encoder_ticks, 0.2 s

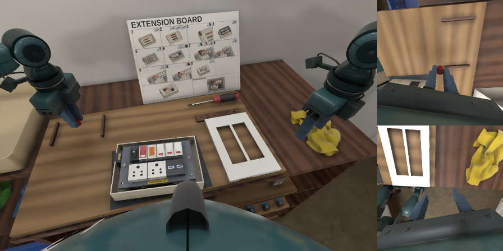R joints 73 67 -67 116 87 -100 19, 398 -301 162, 0 -1 -100, 49 -87 0, 60. L joints 79 61 -80 100 85 -91 125, 463 318 125, 0 0 -100, 100 -7 0, 17. Torso joints 381. Base. Head 0 49. Camera 107 0 506, 66 0 -75, 0 -100 0
2878,2808,1282,3372,3038,916,2259,60,2951,2738,1133,3182,3016,1008,3467,17,381,0,0,2048,2046,2603

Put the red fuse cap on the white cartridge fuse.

2878,2808,1282,3372,3038,916,2259,60,2941,2703,1137,3274,3008,998,3581,0,381,0,0,2048,2044,2603
